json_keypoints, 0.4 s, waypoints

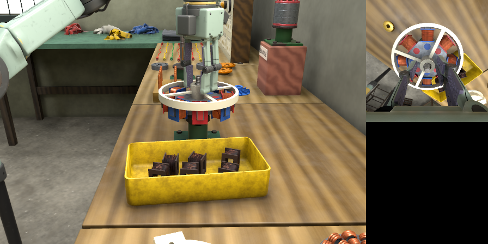R 658 123 148, 0 0 -100, 80 -60 0, 46. Base. Camera 708 -534 328, -12 92 -38, 99 12 -1
{"arm": {"points": [658.2, 122.7, 267.5, 631.7, 142.5, 147.6, 684.2, 103.2, 147.5]}, "base": [0.0, 0.0, 0.000]}

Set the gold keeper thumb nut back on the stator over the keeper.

{"arm": {"points": [657.4, 124.8, 295.9, 630.8, 144.5, 176.0, 683.5, 105.3, 175.8]}}
